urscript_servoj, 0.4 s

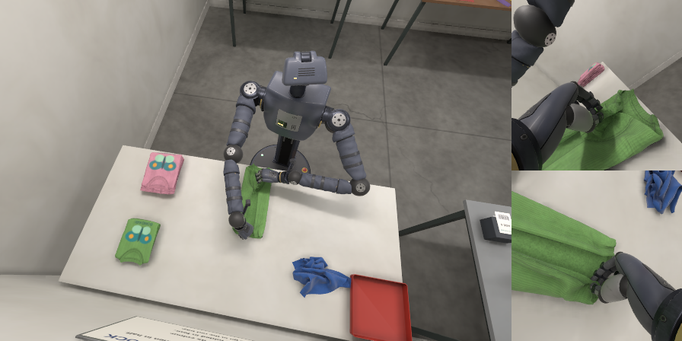R joints 78 -3 -84 27 86 -77 -57, 652 -45 35, -3 -46 -89, 7 88 -46, 0, tips 16 42 122, 21 57 125, 4 55 124, -12 53 122, -28 55 109. L joints 60 42 -96 122 48 -16 10, 353 -55 58, 7 -47 -88, -13 87 -48, 0, tips 16 -42 123, 21 -57 125, 4 -55 124, -13 -51 122, -28 -53 109. Torso joints 650. Base. Camera 857 113 1298, -39 -15 -91, -37 93 1
servoj([1.3564, -0.0573, -1.4635, 0.4670, 1.5060, -1.3388, -0.9975]) # right
rq_move(255) # right
set_thumb([0.016, 0.042, 0.122]) # right
set_index([0.021, 0.057, 0.125]) # right
set_middle([0.004, 0.055, 0.124]) # right
set_ring([-0.012, 0.053, 0.122]) # right
set_little([-0.028, 0.055, 0.109]) # right
servoj([1.0450, 0.7344, -1.6695, 2.1378, 0.8306, -0.2791, 0.1768]) # left
rq_move(255) # left
set_thumb([0.016, -0.042, 0.123]) # left
set_index([0.021, -0.057, 0.125]) # left
set_middle([0.004, -0.055, 0.124]) # left
set_ring([-0.013, -0.051, 0.122]) # left
set_little([-0.028, -0.053, 0.109]) # left
set_torso([0.650])
set_base([0.000, 0.000, 0.0000])

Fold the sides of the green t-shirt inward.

servoj([1.3545, -0.1425, -1.4772, 0.3458, 1.4892, -1.3436, -1.0377]) # right
rq_move(254) # right
set_thumb([0.016, 0.047, 0.120]) # right
set_index([0.020, 0.053, 0.123]) # right
servoj([1.0580, 0.7623, -1.7538, 2.1030, 0.8531, -0.1360, 0.1135]) # left
set_thumb([0.016, -0.046, 0.121]) # left
set_index([0.020, -0.051, 0.123]) # left
set_middle([0.004, -0.054, 0.123]) # left
